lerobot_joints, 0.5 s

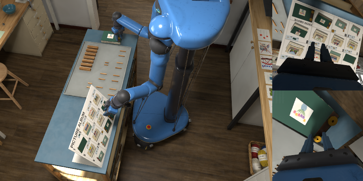R joints 25 -3 107 0 -104 -156, 382 -356 55, 0 0 -100, -75 -66 0, 32. L joints 49 -6 133 23 -106 -39, 371 422 210, 50 0 -87, 0 100 0, 22. Torso joints 802. Base. Camera 155 1089 1510, 3 -54 -84, -100 -6 1
{"right_j1.pos": 24.9, "right_j2.pos": -3.3, "right_j3.pos": 106.6, "right_j4.pos": 0.0, "right_j5.pos": -103.5, "right_j6.pos": -156.1, "right_grip.pos": 34, "left_j1.pos": 49.0, "left_j2.pos": -5.9, "left_j3.pos": 133.2, "left_j4.pos": 23.0, "left_j5.pos": -105.5, "left_j6.pos": -38.7, "left_grip.pos": 23, "t1.pos": 801.6, "forward.pos": 0.0, "left.pos": 0.0, "turn_left.pos": 0.0}

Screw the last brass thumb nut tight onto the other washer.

{"right_j1.pos": 24.8, "right_j2.pos": -3.1, "right_j3.pos": 106.6, "right_j4.pos": -0.1, "right_j5.pos": -103.6, "right_j6.pos": -162.0, "right_grip.pos": 0, "left_j1.pos": 49.0, "left_j2.pos": -5.9, "left_j3.pos": 133.2, "left_j4.pos": 23.0, "left_j5.pos": -105.5, "left_j6.pos": -38.7, "left_grip.pos": 23, "t1.pos": 801.6, "forward.pos": 0.0, "left.pos": 0.0, "turn_left.pos": 0.0}
